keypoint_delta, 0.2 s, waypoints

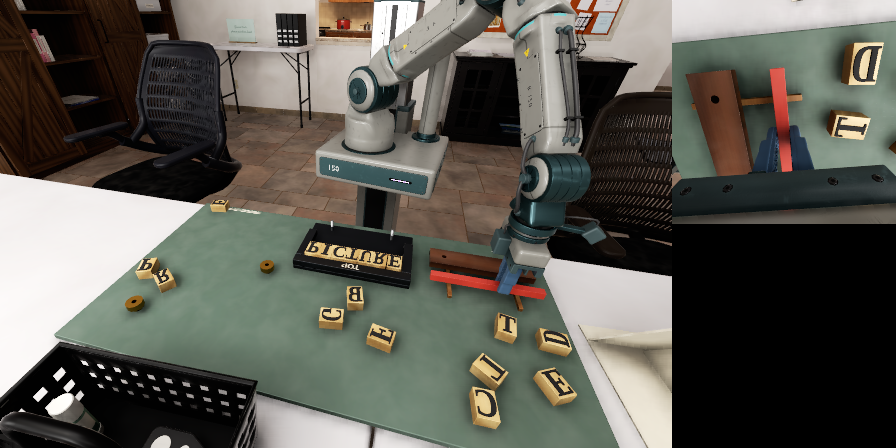R 328 424 411, 0 100 0, -24 0 -97, 13. Base. Camera 476, 1 57 82, 100 -1 0

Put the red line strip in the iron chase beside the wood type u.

R433461535496501488502501513 B500500500
